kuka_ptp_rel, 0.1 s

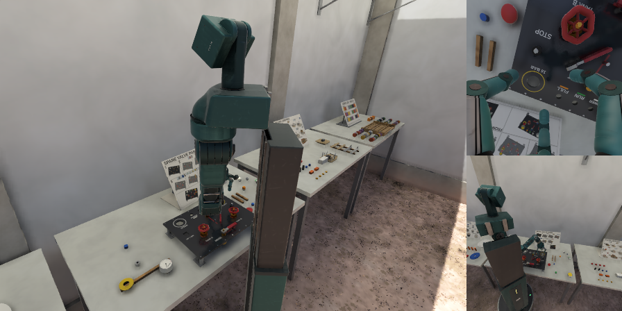R joints 81 19 95 -39 -89 -126, 72 -452 154, -8 -6 -100, 79 61 -10, 89, tips 0 -53 152, 46 26 152, -46 26 152. Torso joints 796. Base. Camera 24 683 899, -1 -91 -42, -100 -1 4

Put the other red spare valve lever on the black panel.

PTP_REL {A1 1.29, A2 0.06, A3 -2.16, A4 1.64, A5 1.21, A6 0.53}
GRIP(89.4)
